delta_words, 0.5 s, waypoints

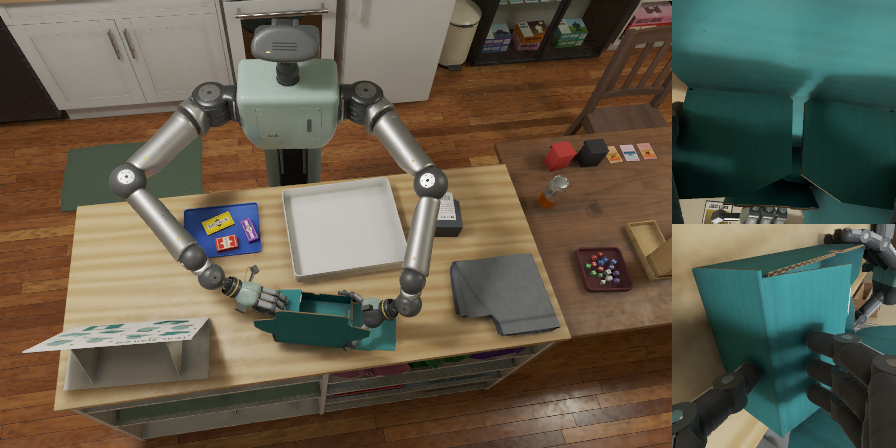R -116 1505 546, 79 58 -21, 58 -81 -5, 34, tips 0 -27 145, 23 25 146, 0 25 146, -23 24 146. L 97 1544 532, -75 66 1, -1 0 -100, 126, tips 0 90 136, 23 -75 145, 0 -81 141, -23 -82 141. Base. Camera 1584, 4 87 49, 100 -4 0

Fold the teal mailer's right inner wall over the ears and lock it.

R right 11 down 10 near 1 tipaway 1 tipleft 17 close 6t500504499i500497499m500498499r500498500 L left 4 tipnear 1 cw 1t500485508i500516505m500504502r500505503 B500500500
